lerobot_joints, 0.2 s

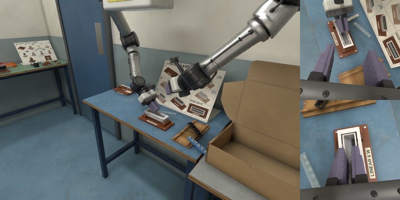R joints -34 0 -40 80 45 -31 86, 8 122 83, 2 78 -63, 100 -2 0, 10. L joints 1 75 -74 118 109 -40 61, 71 268 253, -41 -71 -57, -87 50 0, 50. Torso joints 665. Base. Camera 668 634 526, -69 -58 -42, -64 77 -1
{"right_j1.pos": -33.8, "right_j2.pos": 0.1, "right_j3.pos": -39.8, "right_j4.pos": 80.3, "right_j5.pos": 44.7, "right_j6.pos": -31.4, "right_j7.pos": 86.1, "right_grip.pos": 10, "left_j1.pos": 1.1, "left_j2.pos": 75.0, "left_j3.pos": -73.6, "left_j4.pos": 118.1, "left_j5.pos": 108.9, "left_j6.pos": -39.9, "left_j7.pos": 61.2, "left_grip.pos": 53, "t1.pos": 664.7, "forward.pos": 0.0, "left.pos": 0.0, "turn_left.pos": 0.0}

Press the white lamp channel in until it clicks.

{"right_j1.pos": -33.7, "right_j2.pos": 0.1, "right_j3.pos": -39.8, "right_j4.pos": 80.0, "right_j5.pos": 44.9, "right_j6.pos": -31.3, "right_j7.pos": 86.0, "right_grip.pos": 10, "left_j1.pos": 1.1, "left_j2.pos": 75.0, "left_j3.pos": -73.6, "left_j4.pos": 118.1, "left_j5.pos": 108.9, "left_j6.pos": -39.9, "left_j7.pos": 61.2, "left_grip.pos": 53, "t1.pos": 664.7, "forward.pos": 0.0, "left.pos": 0.0, "turn_left.pos": 0.0}
